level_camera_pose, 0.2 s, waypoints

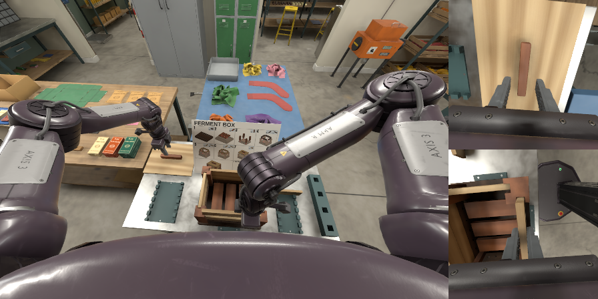R 75 557 112, -1 100 0, -7 0 -100, 11. L -306 660 456, 0 100 0, 8 0 100, 40. Base. Head 0 55. Camera 766, 0 82 57, 100 0 0
R519639278499600500493500400011 L424665364500600500508500600040 B500500500 E500500

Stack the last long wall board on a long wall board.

R519645278499600500493500400000
